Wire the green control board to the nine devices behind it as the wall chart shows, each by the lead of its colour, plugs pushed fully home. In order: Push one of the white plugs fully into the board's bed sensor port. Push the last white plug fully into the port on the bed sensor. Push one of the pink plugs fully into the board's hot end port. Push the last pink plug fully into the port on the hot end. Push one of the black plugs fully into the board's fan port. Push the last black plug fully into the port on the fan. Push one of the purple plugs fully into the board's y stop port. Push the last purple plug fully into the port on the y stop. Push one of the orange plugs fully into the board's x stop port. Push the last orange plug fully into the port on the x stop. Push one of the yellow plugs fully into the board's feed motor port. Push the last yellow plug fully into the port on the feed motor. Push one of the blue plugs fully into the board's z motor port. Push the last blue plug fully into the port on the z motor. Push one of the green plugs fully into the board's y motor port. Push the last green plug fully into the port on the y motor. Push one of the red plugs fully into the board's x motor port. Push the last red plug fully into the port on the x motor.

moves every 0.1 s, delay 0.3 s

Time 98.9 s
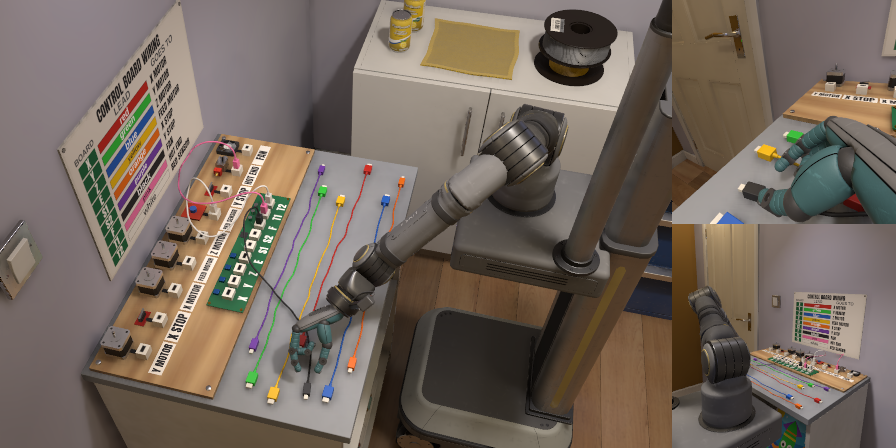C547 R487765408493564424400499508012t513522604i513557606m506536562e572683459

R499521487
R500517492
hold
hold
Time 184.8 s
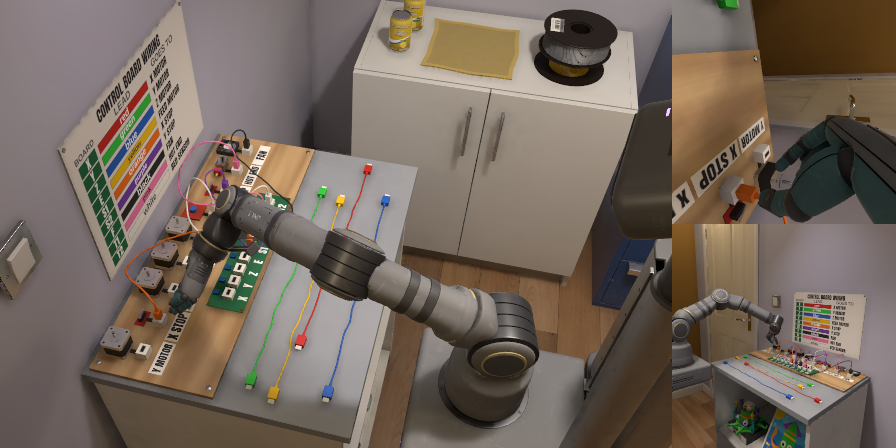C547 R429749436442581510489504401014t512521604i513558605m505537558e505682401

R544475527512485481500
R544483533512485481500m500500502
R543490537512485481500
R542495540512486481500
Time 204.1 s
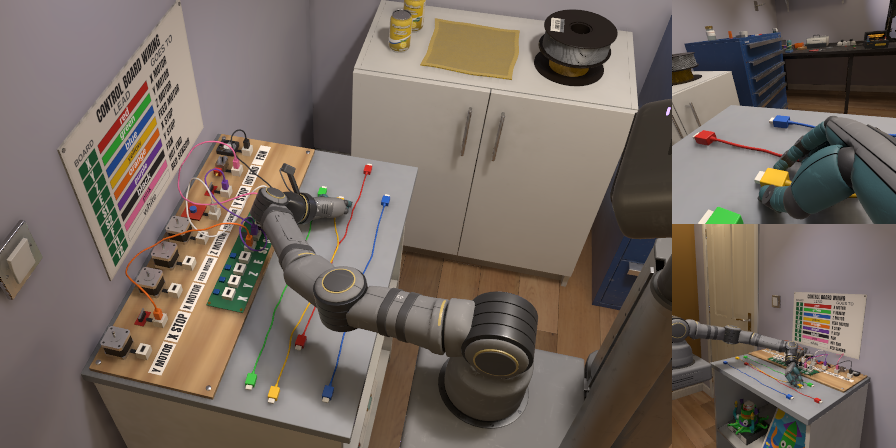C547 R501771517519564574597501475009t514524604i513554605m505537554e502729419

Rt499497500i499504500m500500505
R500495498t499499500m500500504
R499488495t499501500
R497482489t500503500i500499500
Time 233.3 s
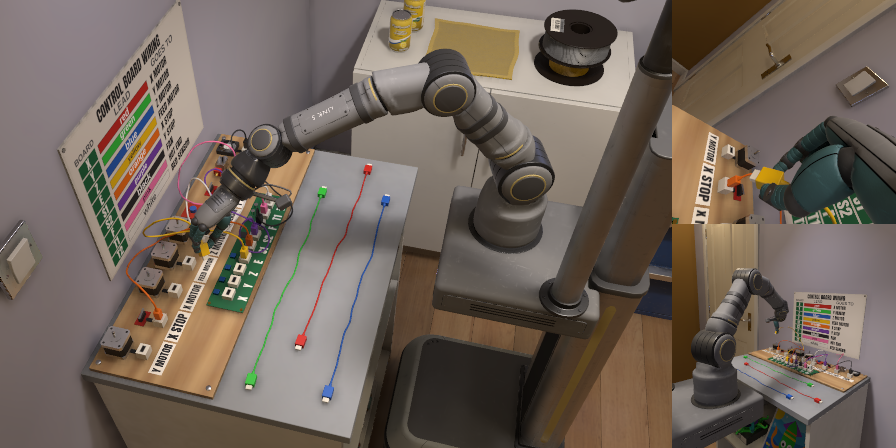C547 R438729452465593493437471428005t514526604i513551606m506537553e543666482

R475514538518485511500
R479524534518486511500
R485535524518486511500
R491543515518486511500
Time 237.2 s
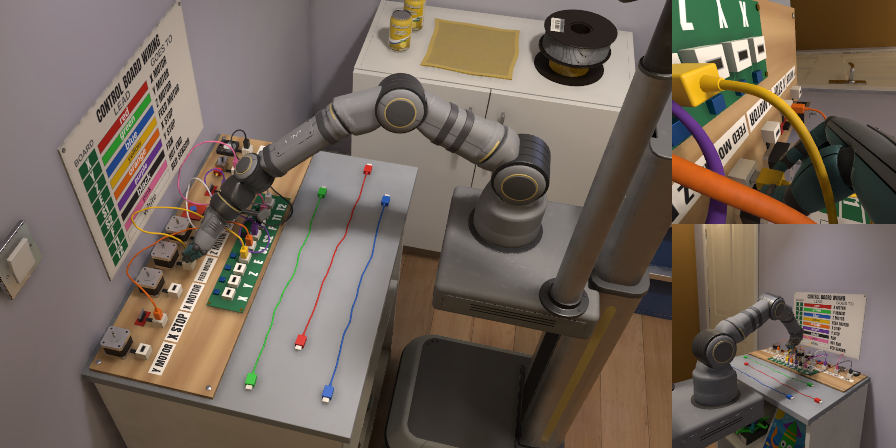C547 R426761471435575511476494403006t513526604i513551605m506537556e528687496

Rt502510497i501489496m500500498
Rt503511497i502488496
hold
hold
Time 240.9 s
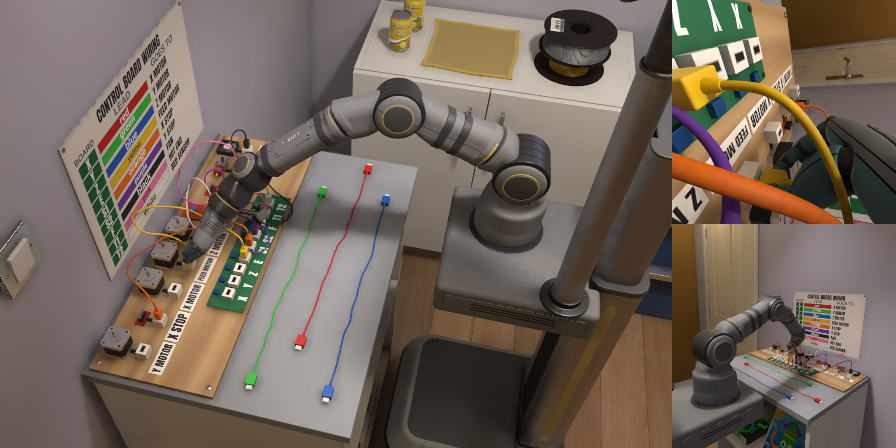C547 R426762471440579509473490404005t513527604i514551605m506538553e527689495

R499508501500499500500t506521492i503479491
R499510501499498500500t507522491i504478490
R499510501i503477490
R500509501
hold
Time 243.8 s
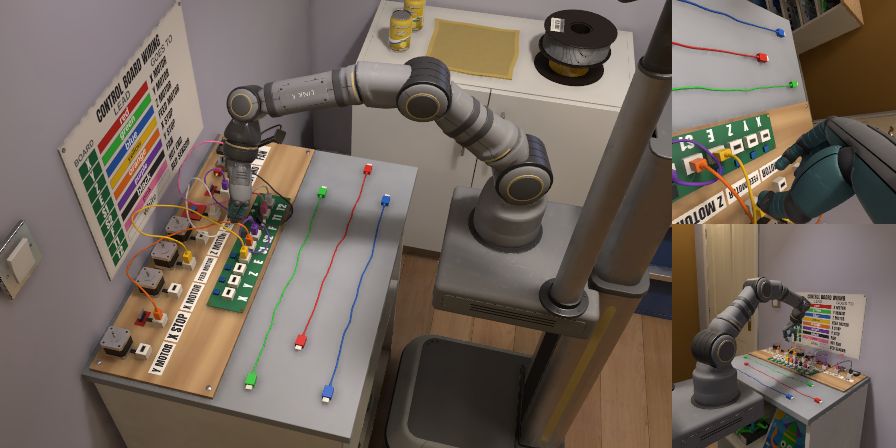C547 R456736480471594517519522404015t512520604i513559606m505537562e538671487

R552499525512484480500e507493485
R552499525512484481500e508493482
R552499525513484481500e508494480
R552500524513484481500e509494478
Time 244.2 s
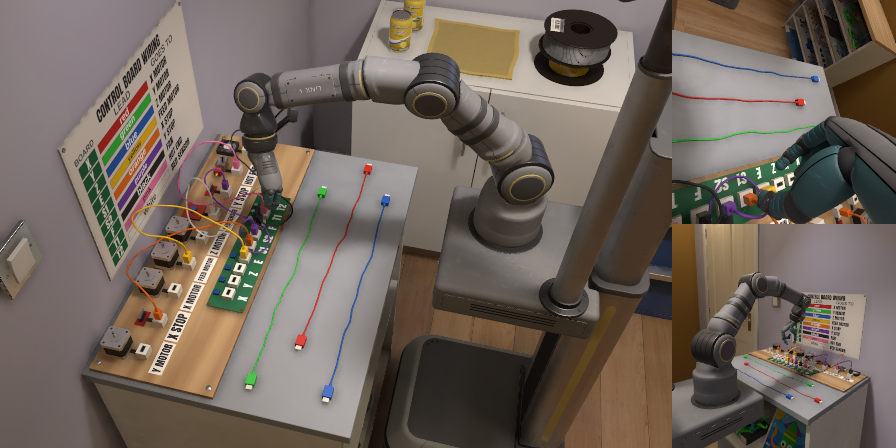C547 R472735488486596525540528413015t512520604i513559606m505537562e540668483

R551500524513484481500e510495478
R551500524512485481500e510495477
R552500525512485481500e511497475
R552500525512484481500e510502465
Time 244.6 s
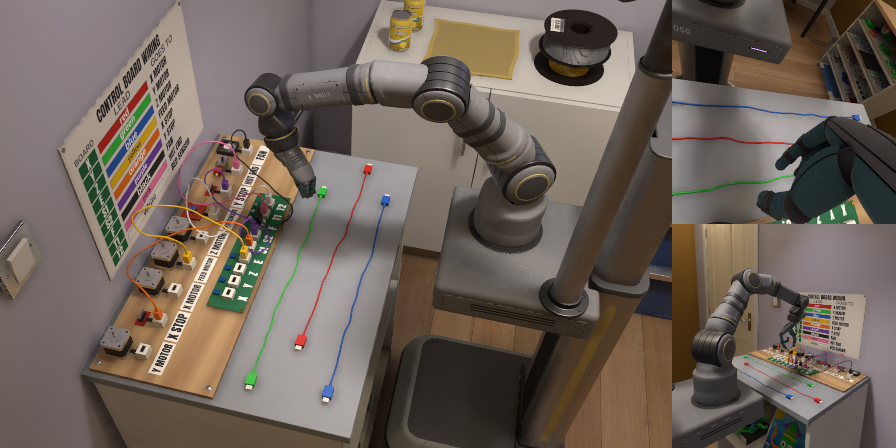C547 R489736495499593536559529425015t512520604i513559606m505537562e543666477

R552503524512484481500e508510455
R551505523512484481500e506518446
R548514522513484481500e502527444
R543523520513484482500e499534447
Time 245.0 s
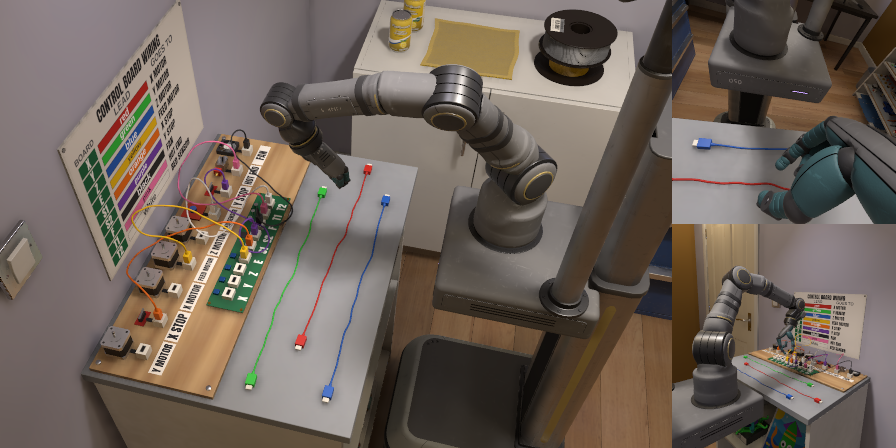C547 R503736502509588546574525438015t512520604i513559606m505537562e547666468

R535535516513484482500e494542452
R527544512513484482500e491552455
R521550509512484482500e489562458
R517552508512485483500e492569461
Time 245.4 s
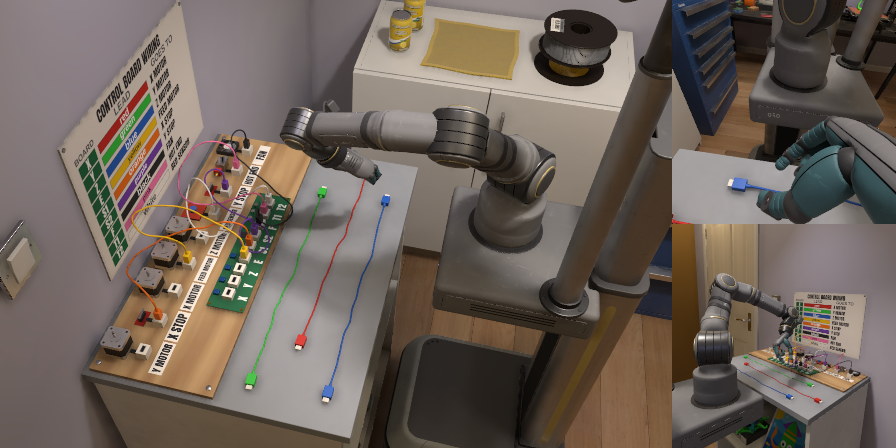C547 R519744509517578561589515457015t512520604i513559606m505537562e546675452

R514549507509488486500e496563469
R512542507506491491500e498553479
R508528505503495495500e501534487
Re501520493
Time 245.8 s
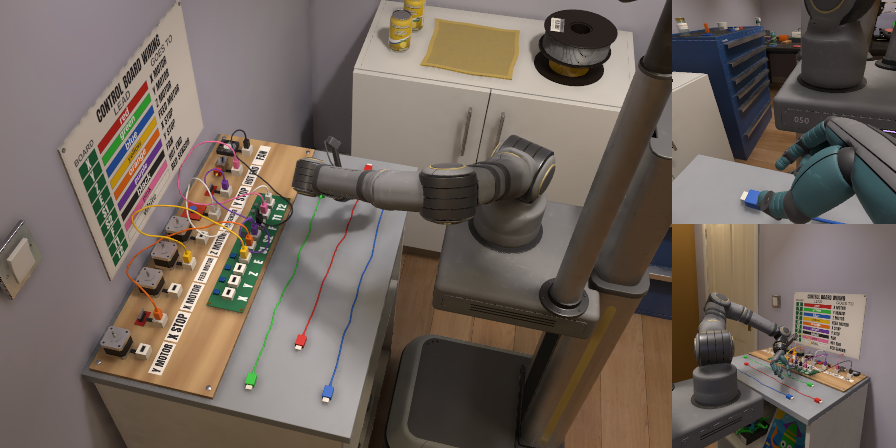C547 R524760511520566572596502472015t512520604i513559606m505537562e543694439

hold
hold
hold
R500500501
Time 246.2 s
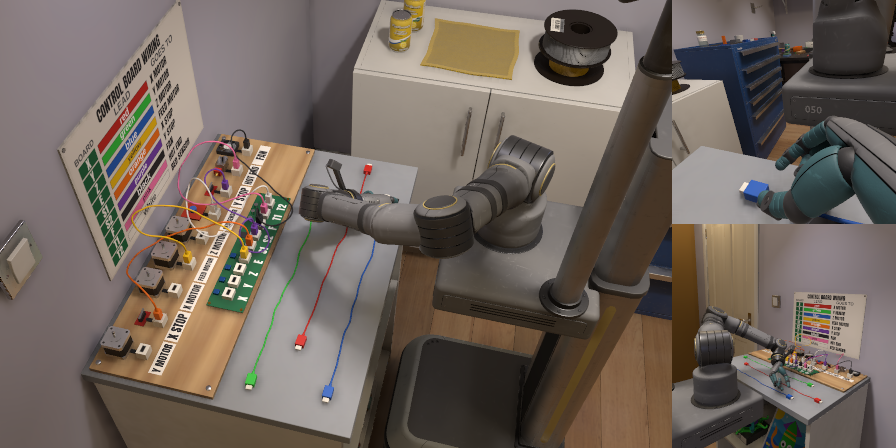C547 R525765512519564574597500475015t512520604i513559606m505537562e543703436

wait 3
R499500501
hold
hold
R500500501
hold
hold
R503505508e498509500
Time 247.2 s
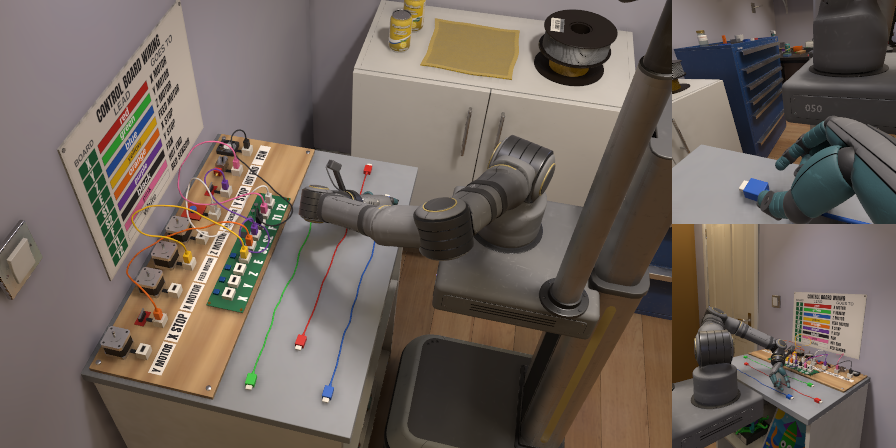C547 R525765512519564574597500475015t512520604i513559606m505537562e543704436

R505511515e496519500
R505518517e495527500
R504521515500501500500e496532499
R503517509e497524501
hold
R501505502500500500500
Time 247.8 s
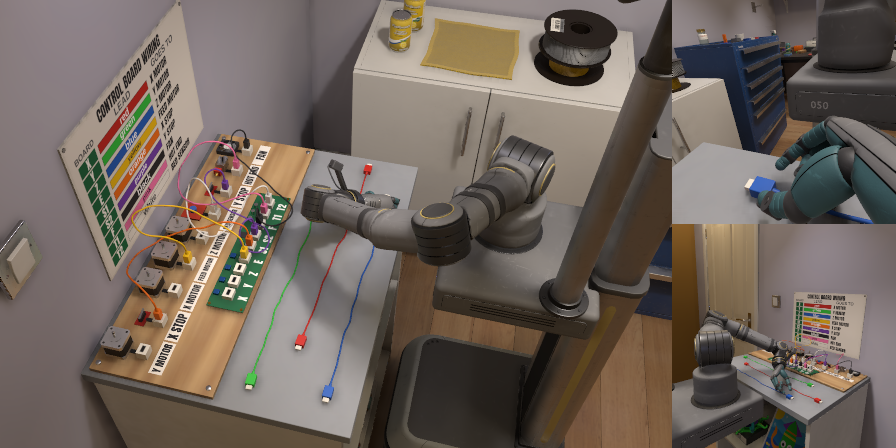C547 R527769516519564574597500475015t512520604i513559606m505537562e542711436

R500502502t499501501i499497500
Rt499504501i499495500
Rt499504500
Rt499506500i500493500
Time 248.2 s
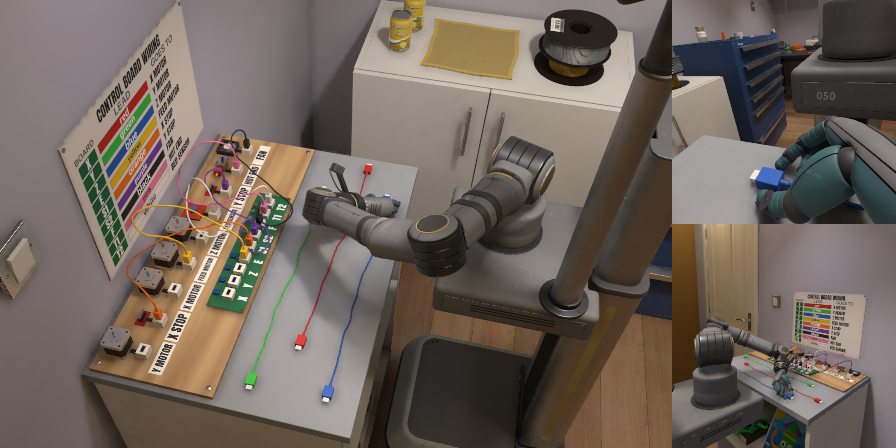C547 R527772517520564574597500474015t514520604i513558606m505537563e542714436

Rt499506499i500493499
Rt499505500i500492499
Rt499505500i500492499
Rt499503499i500494498
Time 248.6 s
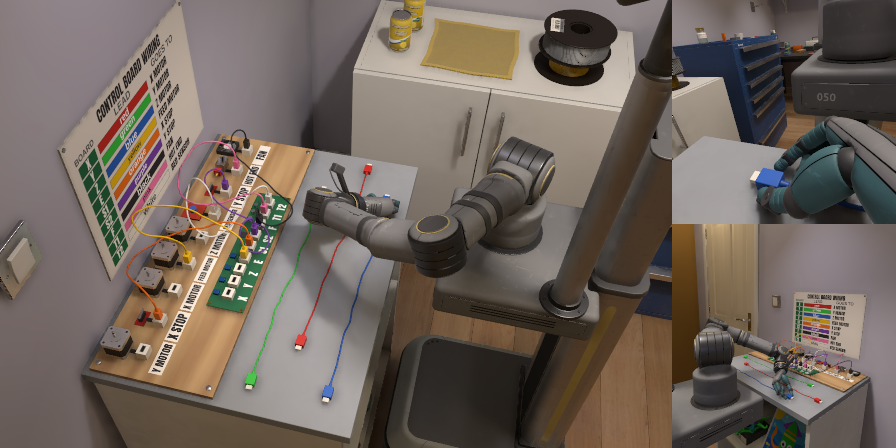C547 R527771517520564574597500474008t514525605i513554606m505537563e542714436

Rt500507498i501491497m500500498
Rt500511496i502487495m500500497
hold
Rm500500497
Rm500500497
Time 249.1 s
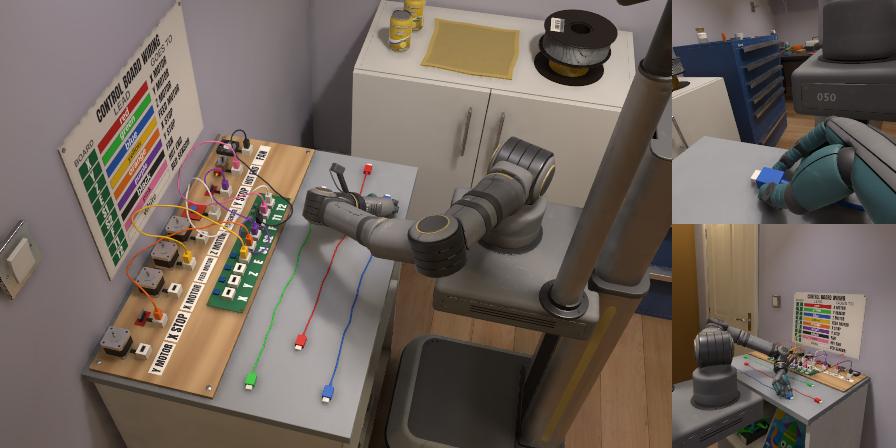C547 R527771517520564574597500474006t514526605i513552606m505537562e542714436

hold
hold
R498485500499501502500m500500497
R495469498497503504500
R490456495494507509500t500510497i501490497
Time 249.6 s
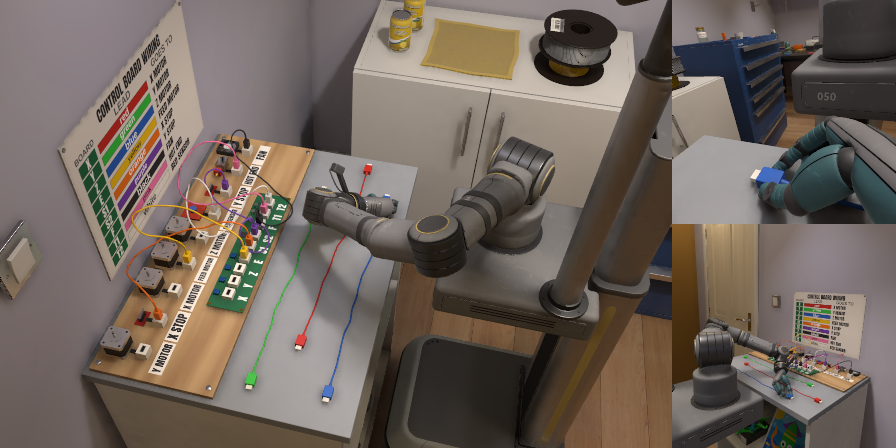C547 R527772517520564574597500474005t514527604i514551606m505537557e542714436

R486453492492511513500t500506498i500493498m500500498
R482454490490514516500t500505499i500494499
R479456488489515518500t500507498i501493498m500501500
R477457487489515519500t500508498i501492498
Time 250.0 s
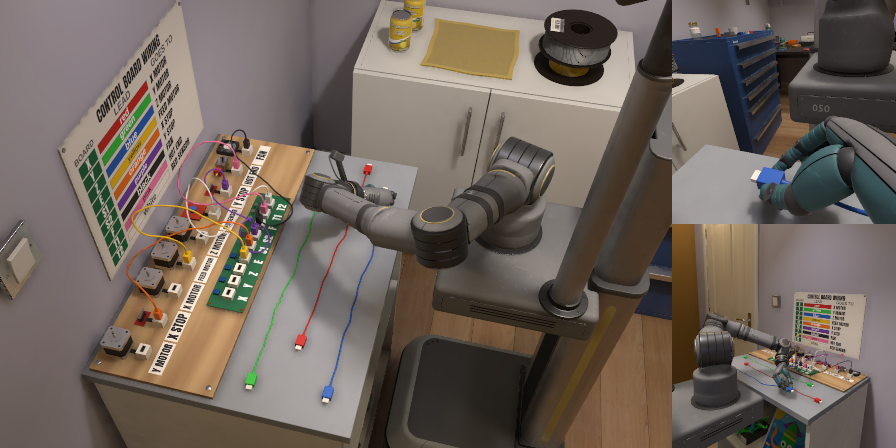C547 R524759515519570569594508466006t513526604i513551606m505537554e542706437

R475459485489515519500t500509497i501490497
R473463484489516519500t501511497m500500499
R470467482488516519500t501512497i502489496
R466474479488516519500i502488496
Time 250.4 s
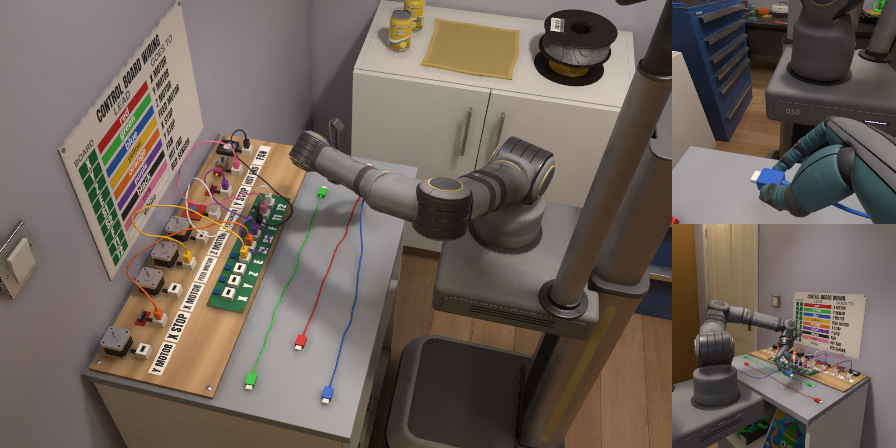C547 R516747510513581557584521450006t513526604i513551606m505538554e542694441

R464481477488516519500m500500499
R462488476488515519500e499480515
R461493475488515519500e500480515
R460497474488515519500
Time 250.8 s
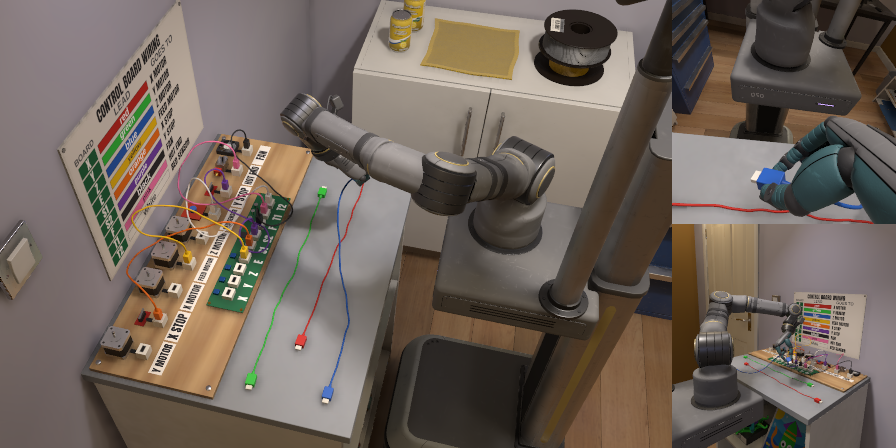C547 R507739504506588547571529436005t513527605i513551606m505538553e542686446

R460499473488516519500
R459500473488516519500
R460500473488516520500
R460500473488516520500
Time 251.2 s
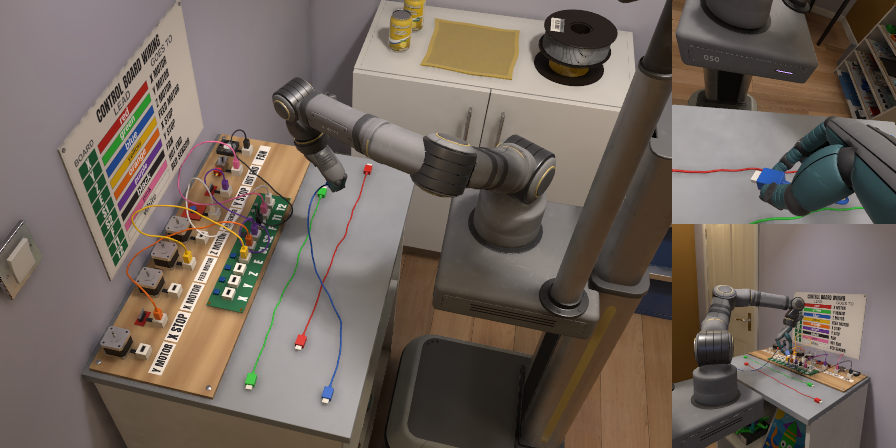C547 R493738494493594534550533420005t513527605i513551606m505538553e542681451

R460500473488516520500
R460501473488515520500
R460501473488515520500
R460501473488516520500
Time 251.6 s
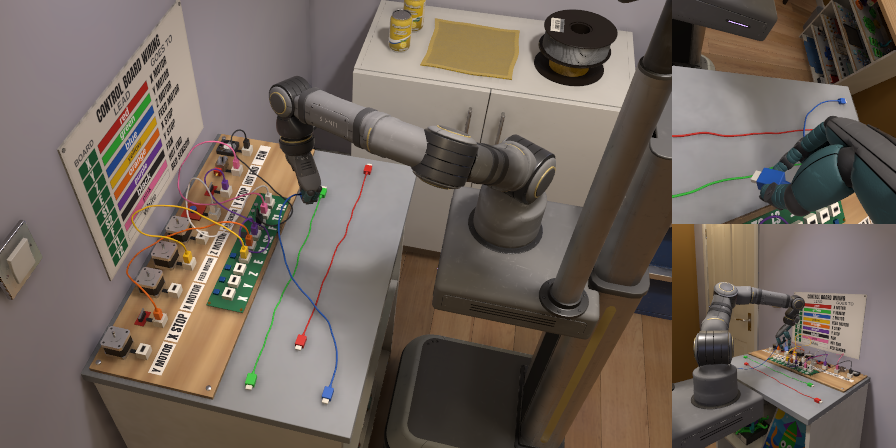C547 R481738487480594526531531410005t513527605i513551606m505538553e543679452

R461501472488516519500
R461502473489516519500
R461505473489516520500
R463513475489516520500e503506489
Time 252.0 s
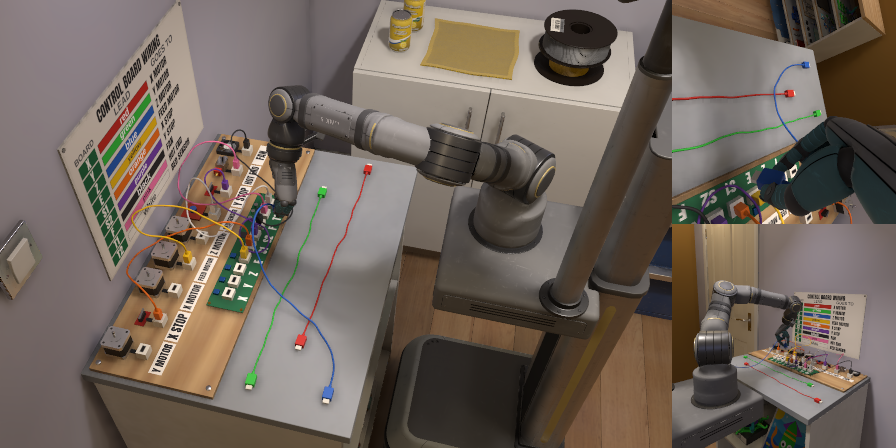C547 R468738478464591519510524403005t513527605i513551606m505538553e544677451

R467523477488515520500
R475536483489515518500
R484546489491513516500
R493550495494510511500
